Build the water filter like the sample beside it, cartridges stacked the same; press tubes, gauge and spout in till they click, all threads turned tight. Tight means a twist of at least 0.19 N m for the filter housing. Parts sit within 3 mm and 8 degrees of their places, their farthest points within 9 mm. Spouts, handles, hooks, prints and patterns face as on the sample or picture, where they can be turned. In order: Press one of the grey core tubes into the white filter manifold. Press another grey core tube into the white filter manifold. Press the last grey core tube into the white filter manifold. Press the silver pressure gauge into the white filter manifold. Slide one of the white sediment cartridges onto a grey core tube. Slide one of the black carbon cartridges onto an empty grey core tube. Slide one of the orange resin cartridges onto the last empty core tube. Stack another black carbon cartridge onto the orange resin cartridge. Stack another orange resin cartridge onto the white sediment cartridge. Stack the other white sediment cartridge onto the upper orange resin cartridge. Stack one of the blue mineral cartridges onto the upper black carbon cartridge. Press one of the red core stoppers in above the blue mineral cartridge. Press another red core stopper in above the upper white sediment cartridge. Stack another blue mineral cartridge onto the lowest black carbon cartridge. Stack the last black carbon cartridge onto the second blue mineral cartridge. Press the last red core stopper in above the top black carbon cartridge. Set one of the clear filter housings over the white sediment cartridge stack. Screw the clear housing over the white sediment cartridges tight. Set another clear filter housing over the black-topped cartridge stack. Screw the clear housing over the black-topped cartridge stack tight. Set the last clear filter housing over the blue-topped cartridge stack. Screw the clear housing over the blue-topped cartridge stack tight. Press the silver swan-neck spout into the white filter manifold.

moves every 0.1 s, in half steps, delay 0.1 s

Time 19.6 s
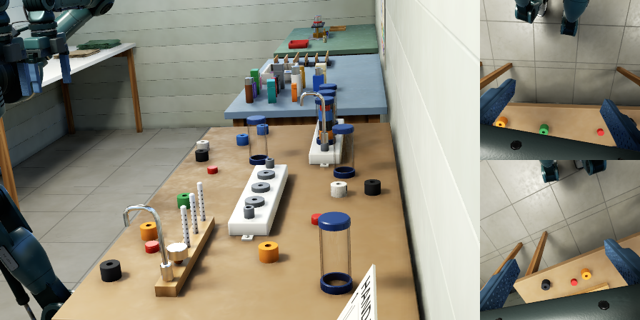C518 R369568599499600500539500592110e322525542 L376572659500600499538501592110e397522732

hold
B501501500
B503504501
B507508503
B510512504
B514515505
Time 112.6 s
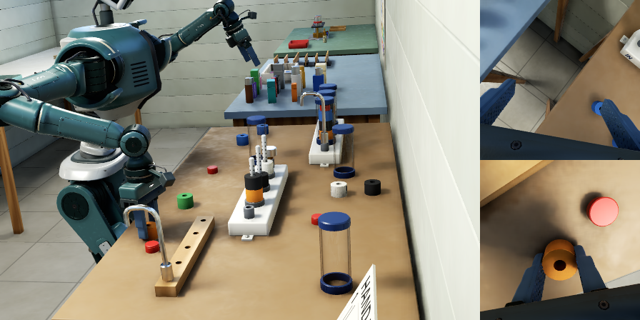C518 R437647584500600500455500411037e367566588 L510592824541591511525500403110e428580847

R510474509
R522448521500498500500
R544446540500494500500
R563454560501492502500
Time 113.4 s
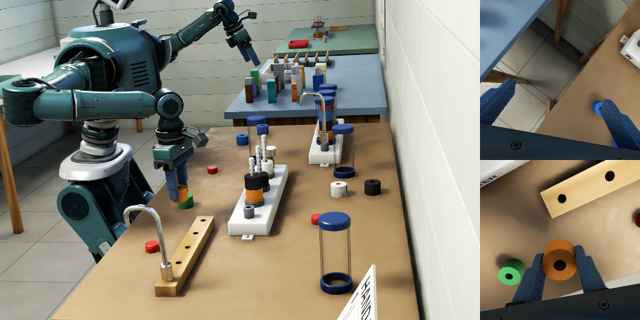C518 R459630604500600500463500407037e388567582 L510592824541591511525500403110e428580847

R574460568500492500500
R575458567500490500500e601482501 Le502500499
R575458567500490500500
R575458567499492498500
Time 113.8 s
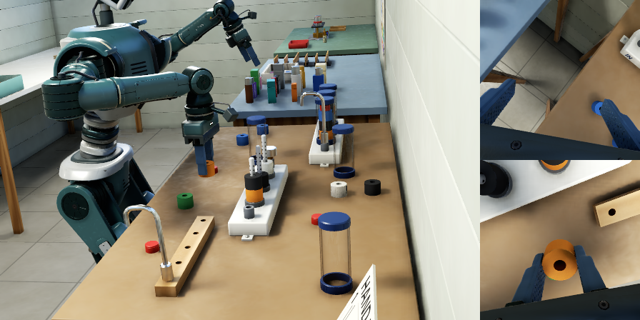C518 R478620620500600499470499405037e410563582 L510592824541591511525500403110e428580847

R574458570500492500500
R574458570502492499500
R574458570502490499500
R572460564499490498500
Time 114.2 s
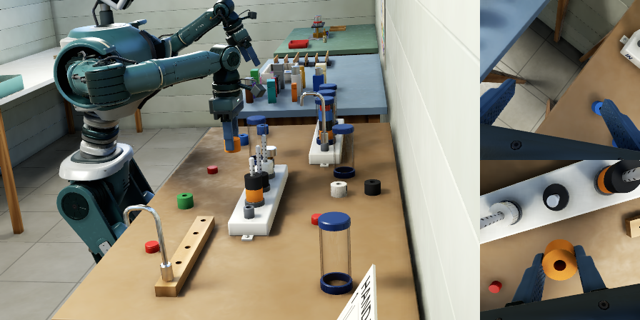C518 R492612634500600500476500403037e432559589 L510592824541591511525500403110e428580847

R557468551
R540478537500496500500
R520488520
hold
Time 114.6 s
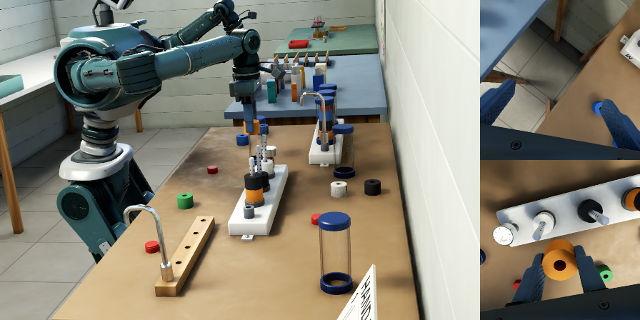C518 R502607642500600500479500402037e443557596 L510592824541591511525500403110e428580847

R500500500
hold
R503502501e501492502
R518502512
R532502523
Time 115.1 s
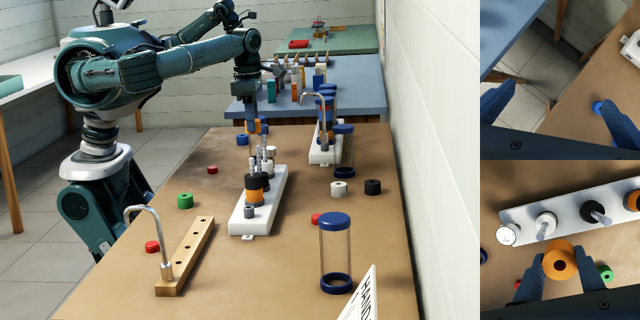C518 R502607643500600500479500402037e445556597 L510592824541591511525500403110e428580847

R532510523
R524516516
R512520508
R503524503
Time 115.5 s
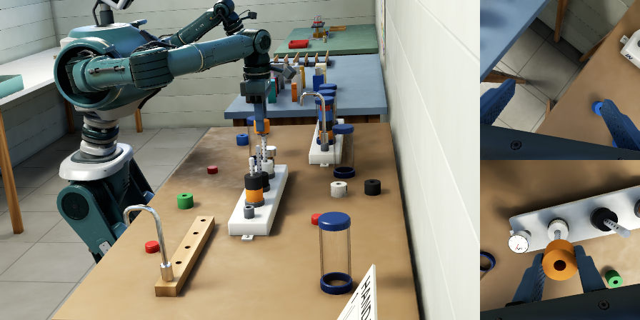C518 R508609647500600500479500402037e450557601 L510592824541591511525500403110e428580847

R500538500
R500554500
R500566500
R502566499
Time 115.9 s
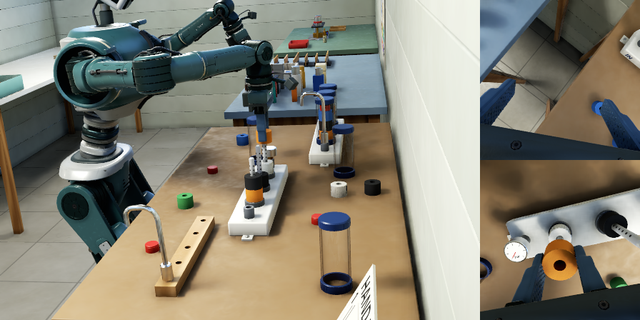C518 R508619647500600500479500402037e450561600 L510592824541591511525500403110e428580847

R502552499
R502534499
R499516498
R501506497
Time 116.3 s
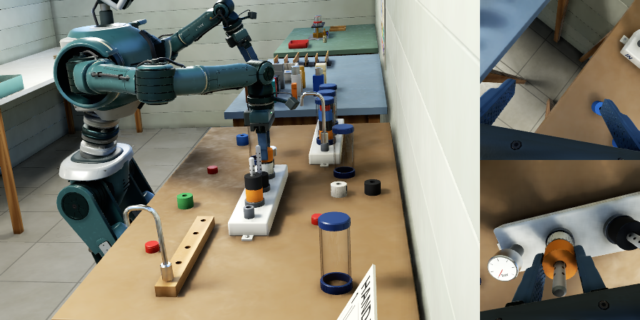C518 R508629647500600500479500402037e450565600 L510592824541591511525500403110e428580847

hold
hold
R502502499500500500521
R502500499
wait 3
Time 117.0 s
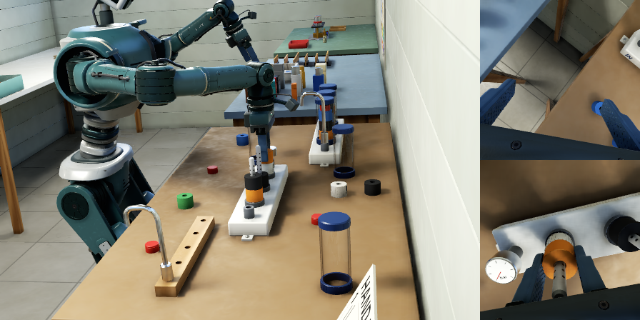C518 R508629647500600500479500402036e450565600 L510592824541591511525500403110e428580847

hold
R500500500
hold
hold
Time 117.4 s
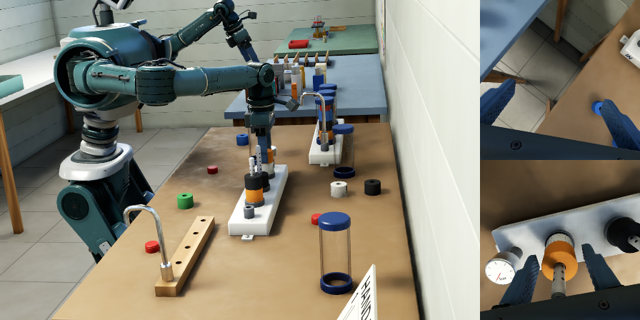C518 R508629647500600500479500402057e450565600 L510592824541591511525500403110e428580847

hold
R527500488498496490500
R559500474498490481505
R582502464497486473500
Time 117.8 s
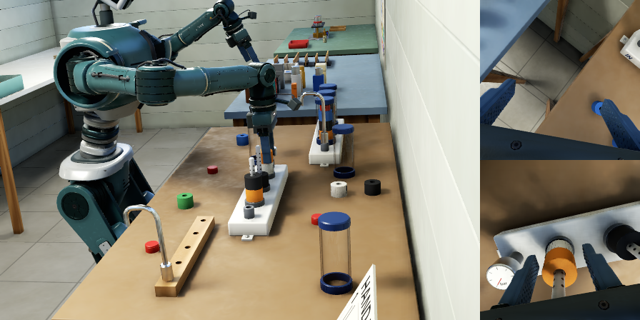C518 R514629644507600499483500402062e451565601 L510592824541591511525500403110e428580847

R597504457494484467504
R603508455496484467500e508508508
R603514455498484466503e508510508
R599520457497484464500 Le498496501
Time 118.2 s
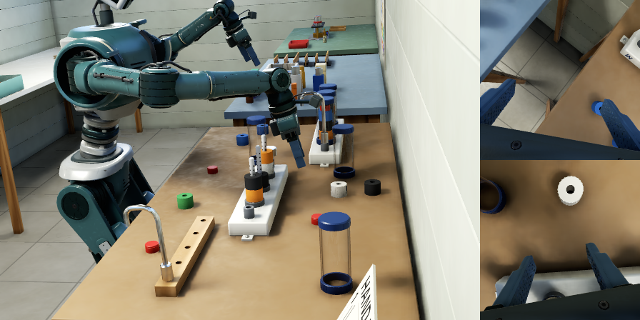C518 R536631635530595499495501400069e453567602 L510592824541591511525500403110e429580847

R594524461498484466500
R577520466499486472500
R555518476500490480500
R529508487501496488500
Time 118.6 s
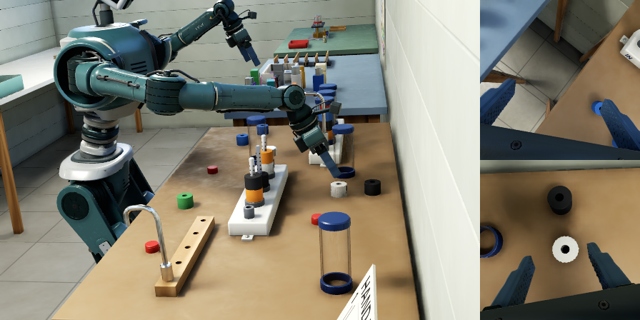C518 R552636628548588502505500400069e455573605 L510592824541591511525500403110e428579847

hold
R503500501499500498500
R500500500
R500502500500500500492
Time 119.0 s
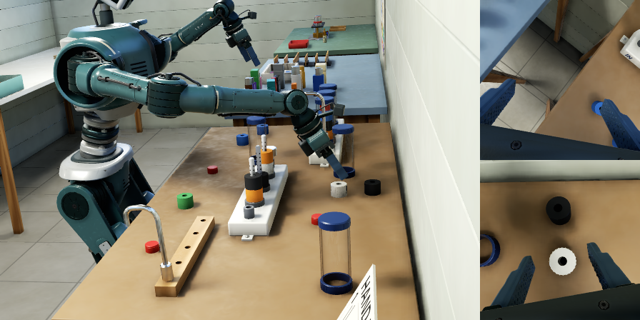C518 R553636627550587503506500400069e455573606 L510592824541591511525500403110e428579847

R498518501
R498536501500500500486
R498542501
R500538500
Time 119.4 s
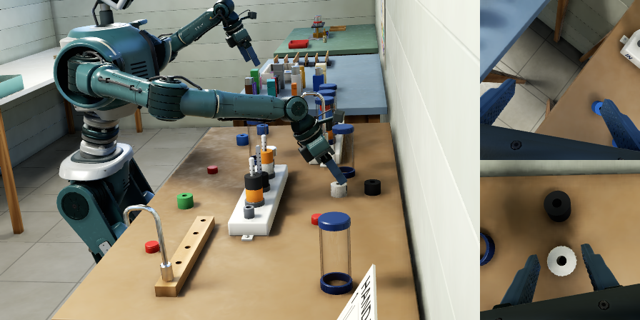C518 R553643628550587503506500400054e455576606 L510592824541591511525500403110e428579847

R500532500
R500526500
R500514500
hold
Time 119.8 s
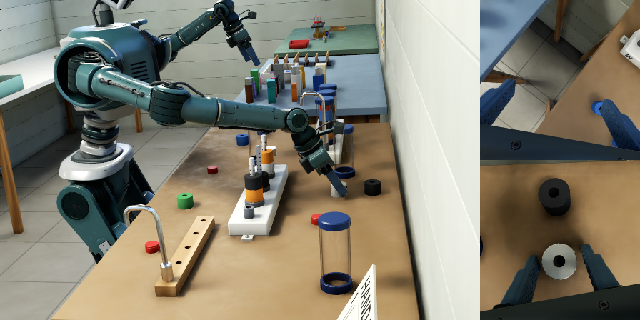C518 R553648627550587503506500400054e456579607 L510592824541591511525500403110e428579847

hold
R500500500500500500478
hold
hold
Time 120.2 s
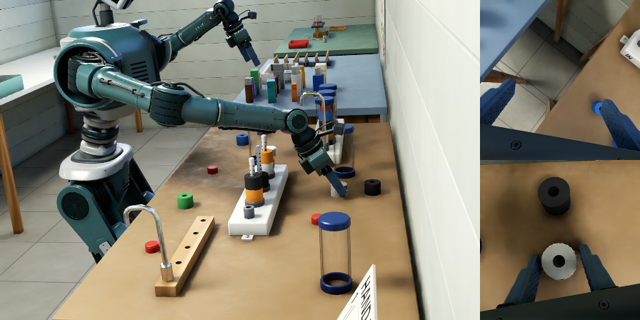C518 R553648627550587503506500400039e456579607 L510592824541591511525500403110e428579847

hold
hold
hold
R500500500500500500490
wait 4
R495474502
R487448506
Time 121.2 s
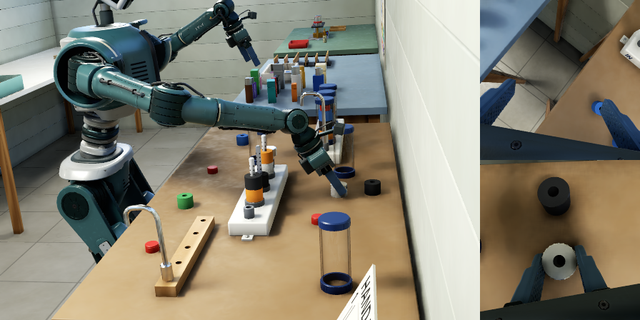C518 R552644628550587503506500400039e455578607 L510592824541591511525500403110e428579847

R469430509
R450424515
R442424517
R440424518
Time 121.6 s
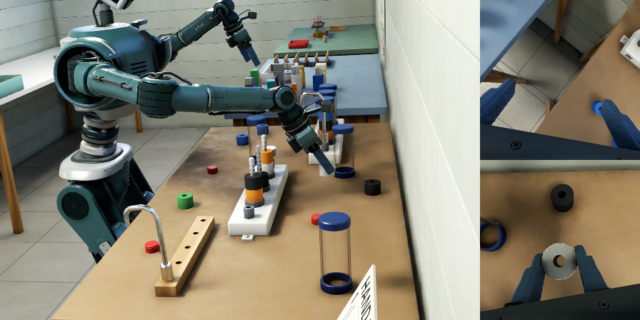C518 R544630631551586502505500400039e448570599 L510592824541591511525500403110e428579847

R439426520501500502500
R437428521
R431434522
R423444523
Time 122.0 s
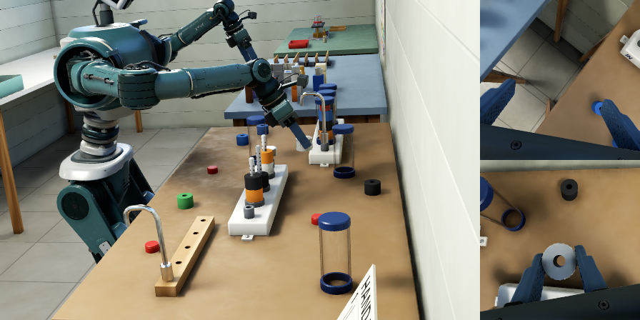C518 R530614635550586503505500400039e439564592 L510592824541591511525500403110e428579847

R415458526
R410472529e453484477
R408486529e454484481
R412496528e460496485
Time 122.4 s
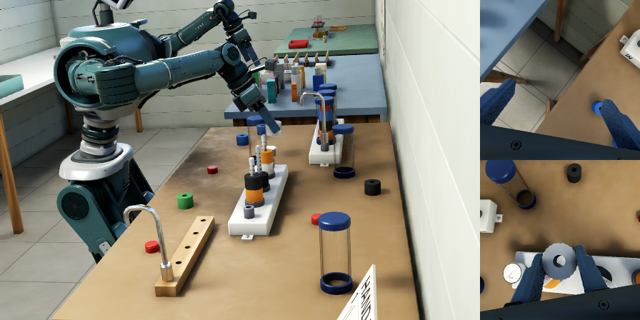C518 R511607641551586502505500400039e429560587 L510592824541591511525500403110e428580847

R429500522e468504488
R450502515e480500494
R473502508
hold
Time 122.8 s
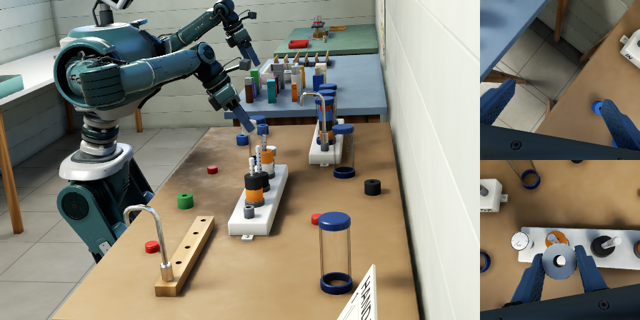C518 R500607644551586503505500400039e424560585 L510592824541591511525500403110e428579847

R500500500501500502500
hold
hold
R520500506
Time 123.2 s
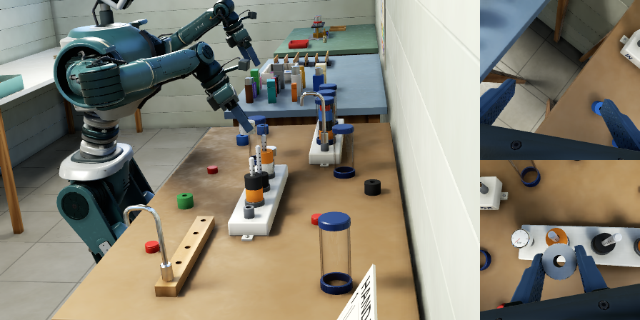C518 R500607644550587503505500400039e424560586 L510592824541591511525500403110e428579847

R538500512
R546500515
R542502512
R525512507
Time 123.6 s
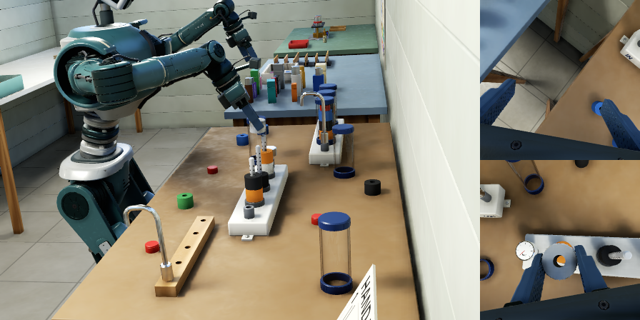C518 R509607647550587503505500400039e432560589 L510592824541591511525500403110e428579847

R510522502
R503524501
R500526500
R500538500
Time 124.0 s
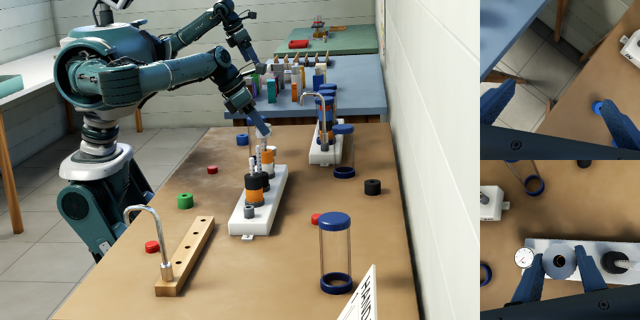C518 R510612647550587503505500400039e433562589 L510592824541591511525500403110e428579847

R500546500
R500540500
R500528500
R500514500
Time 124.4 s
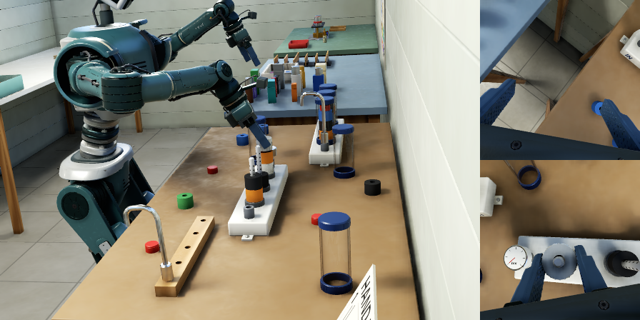C518 R510620647550586503505500400039e434566589 L510592824541591511525500403110e428579847

hold
hold
R500504500501500502518
R500502500
R500500500
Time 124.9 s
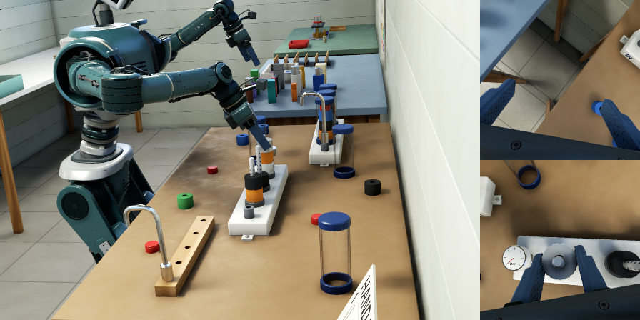C518 R510620647550587503505500400049e434566589 L510592824541591511525500403110e428579847

hold
hold
hold
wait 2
R494472507e501480502
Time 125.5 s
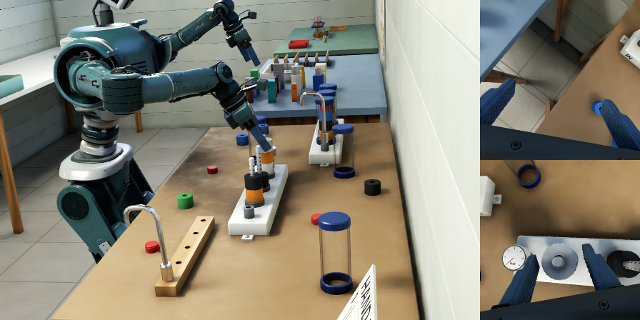C518 R510620647550587503505500400057e434566589 L510592824541591511525500403110e428579847

R486450517499498498503
R467454545498486496500
R451476572500476496500
R445490590502474495500
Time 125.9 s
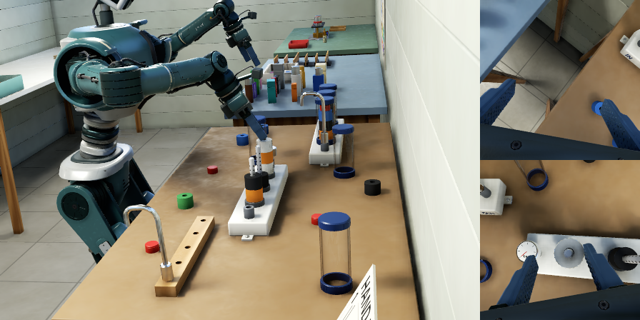C518 R505612654551586506512500401060e434562590 L510592824541591511525500403110e428580847

R450498594502476495500
R459500601502474495500e550496530
R468500606501472493500e562492543
R477500606501474493503
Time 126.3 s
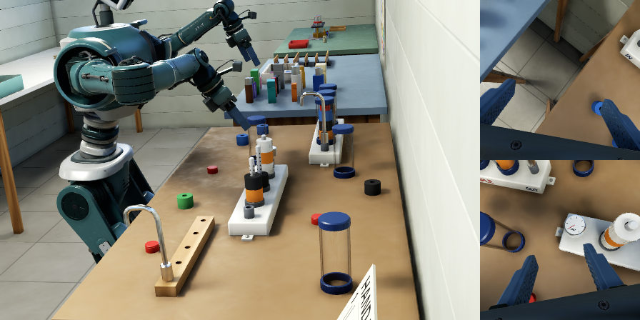C518 R495611676553583517531500405060e445561596 L510592824541591511525500403110e428580847

R482500608502474495504
R487500609503474497500
R488500606505474496500
R485500609504474494500e560504576
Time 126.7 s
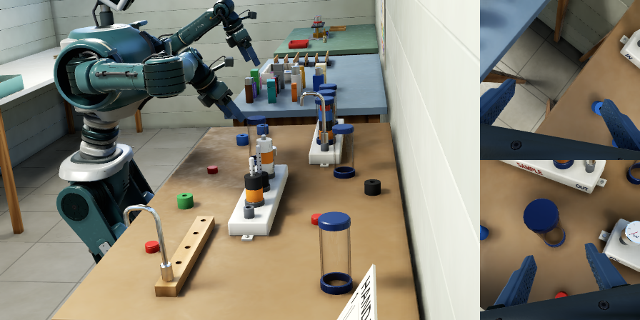C518 R491611702551580531551500414064e460563611 L510592824541591511525500403110e428580847

R485500609504474494500e554502579
R489504610504474494500e547506578
R492512606505474496503e539516579
R498524604505472496500e532522573
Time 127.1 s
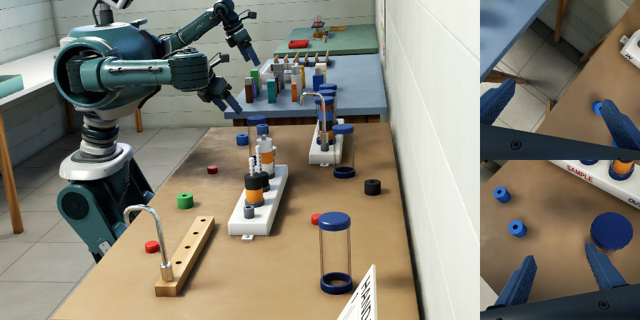C518 R489612726547577542567500426065e471564629 L510592824541591511525500403110e428580847

R505536601507472495503e523530568 Le502500499
R513550590507472495500e516542556
R519562583507472495500e511546554
R524568575507474495500e506544550
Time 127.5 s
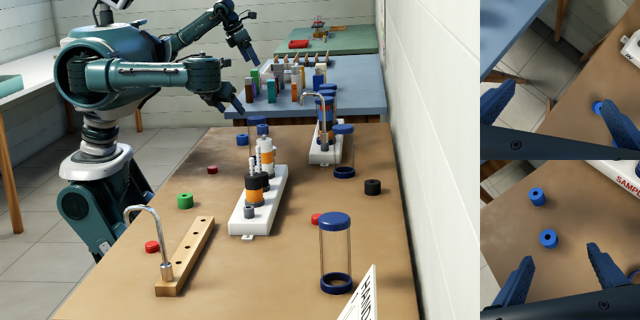C518 R490620745541574553580500439068e475572643 L510592824541591511525500403110e428580847

R525570568507476497500
R523558551505480498500
R517542534504486498503
R510520518
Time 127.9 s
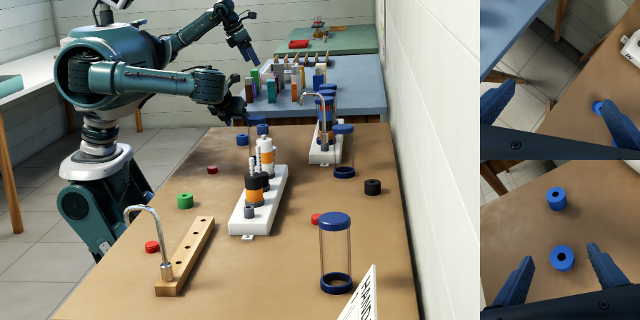C518 R495634759533571562589500453068e476579651 L510592824541591511525500403110e428580847

hold
hold
hold
hold
hold
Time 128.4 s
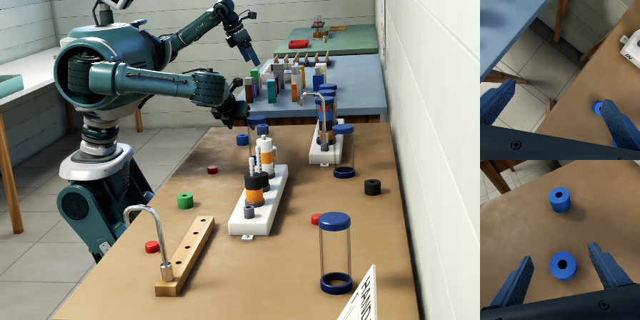C518 R496635760532571563589500455071e475580652 L510592824541591511525500403110e428580847

R499528503500500500485
R501552506500500500483
R500554504e494532511
R501538502
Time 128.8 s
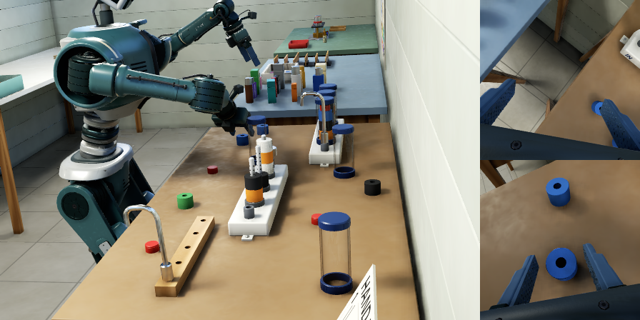C518 R496645761532571563589500455054e474585653 L510592824541591511525500403110e428580847

R500520500
hold
hold
R500500500500500500478
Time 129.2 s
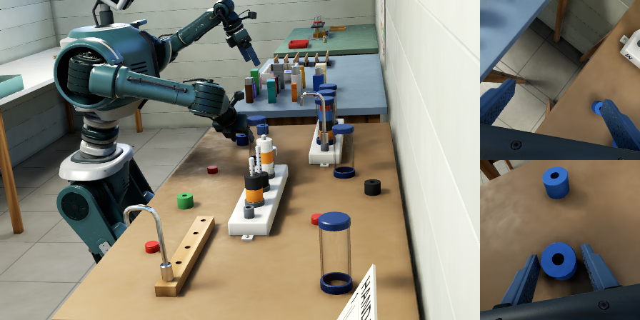C518 R496646761532571563589500455054e474587654 L510592824541591511525500403110e428580847

hold
hold
hold
hold
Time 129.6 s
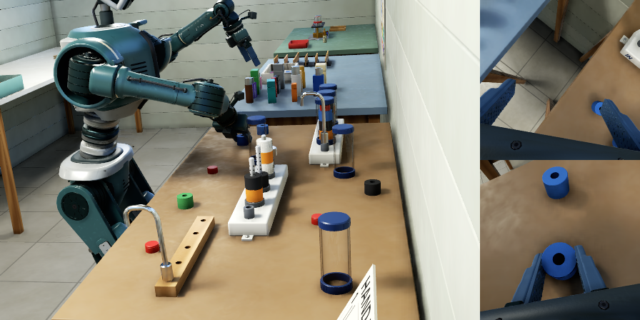C518 R496646761532571563589500455037e474587654 L510592824541591511525500403110e428580847

hold
R498500501500500500494
hold
hold
R500500500
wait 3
R500470491500502500500
R501440478500506500500
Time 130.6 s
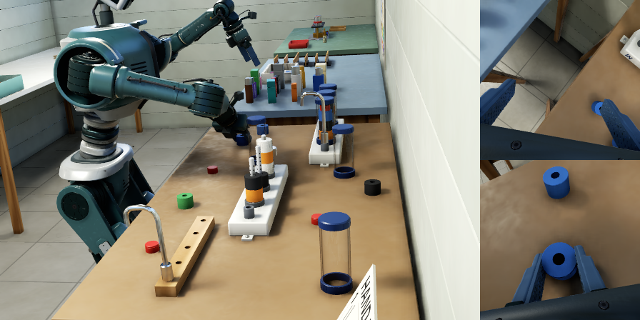C518 R495646761532571563589500454037e474586653 L510592824541591511525500403110e428580847

R501426452500512500500e504456455
R500424430500518500500e499454437
R501422419500520500500e492458427
R501424417500522500500e488456427
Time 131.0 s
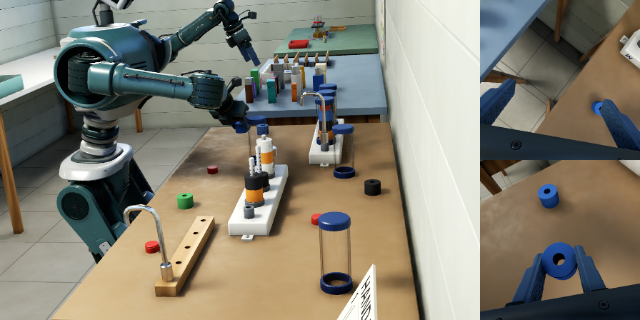C518 R496630749539570560584500446037e474577640 L510592824541591511525500403110e428580847

R500424415500522500500e483452431
R500428415498522501500e478454431
R502436405498522501500e470458426
R501450399500522500500e458466420
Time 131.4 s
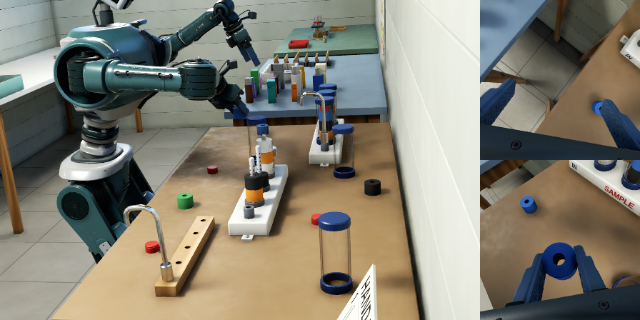C518 R496613730548571552574500433037e469567624 L510592824541591511525500403110e428580847

R501464393500524500500e450476415
R500478391500524500500e441484415
R501490388500522500500e430492415
R499498384500522500500e419502415
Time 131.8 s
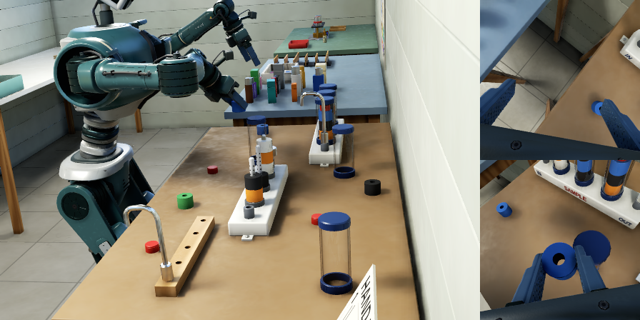C518 R496606707556570544561500421037e456563606 L510592824541591511525500403110e428580847

R499500384500522500500e410502419
R499500384501522502500e401500430
R500502386501522502500e399502439 Le503504501
R500498386498522501500e395504446
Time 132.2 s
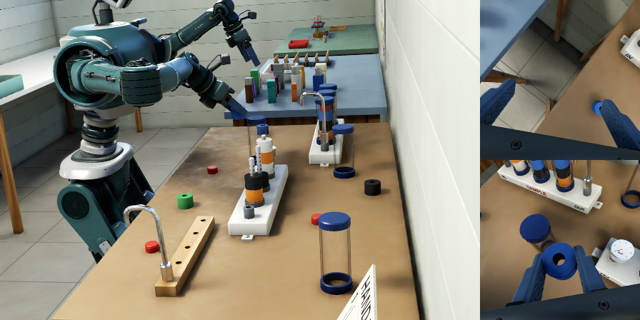C518 R495606678563570533546501411037e434564590 L510592824541591510525500403110e428580847

R498498387500522500500e395500459
R498502387500522500500
R500500386500522500500
R500500386500522500500
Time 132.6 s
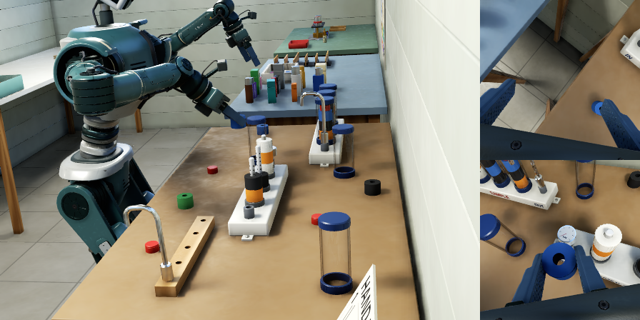C518 R495606656567571523533500405037e411565582 L510592824541591511525500403110e428579847

R499500384500522500500
R499498384500520500500
R500498386500520500500
R500500391499520498500
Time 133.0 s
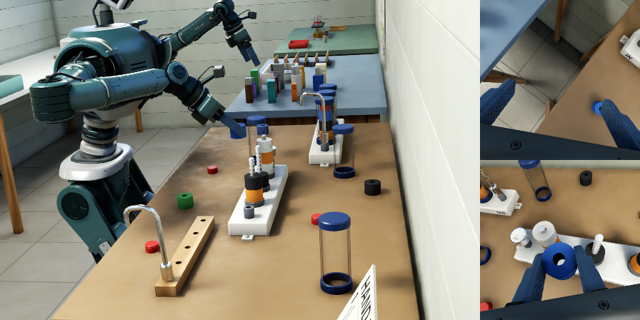C518 R494606628570571511515501401037e392566582 L510592824541591511525500403110e428579847

R498500411499518498500
R498500435500514500500
R501500467
R502500490
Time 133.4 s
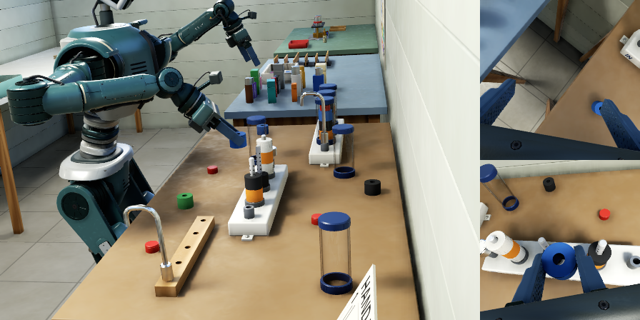C518 R494606613571571504506500400037e385566583 L510592824541591511525500403110e428579847

R500500500
hold
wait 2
R509498485
R517498469
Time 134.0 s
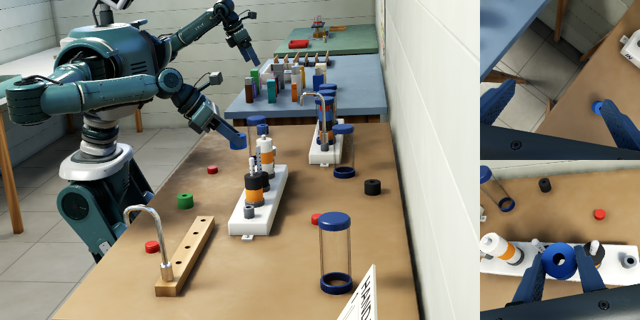C518 R494606613571571504506500400037e386566583 L510592824541591511525500403110e428579847

R523498462
R523500462
R522502460
R519504463
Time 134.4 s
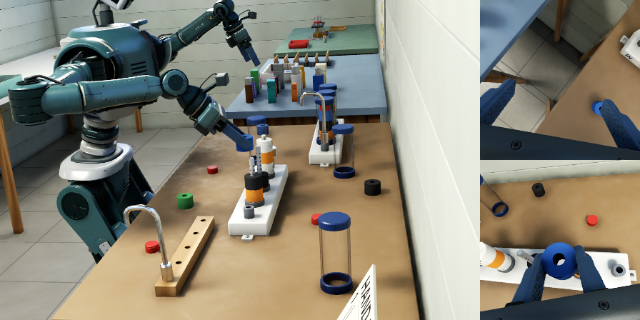C518 R499606605571571505506500400037e388566582 L510592824541591511525500403110e428579847

R512510477
R503518492
R500522500
R500518500
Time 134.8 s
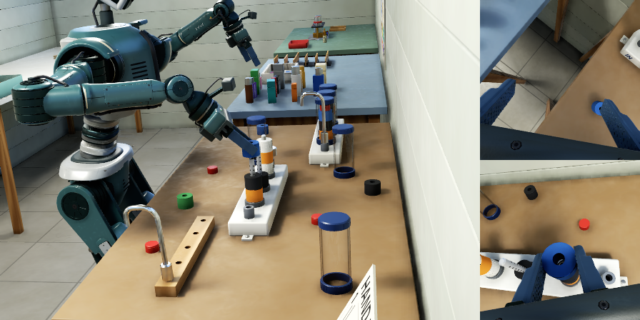C518 R501610601571571504506500400037e389566582 L510592824541591511525500403110e428579847

R500510500
hold
hold
R500512500
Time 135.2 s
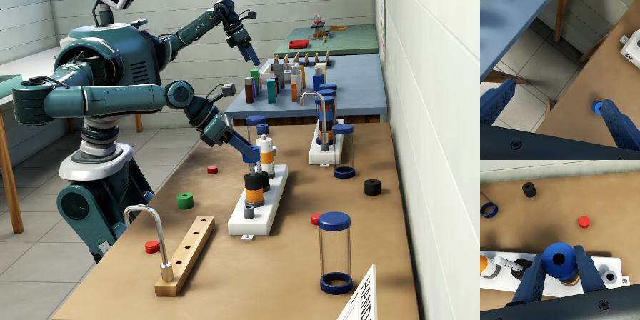C518 R501611601571571504506500400037e389566582 L510592824541591511525500403110e428579847

R500524500
R500534500
R500536500
R500530500
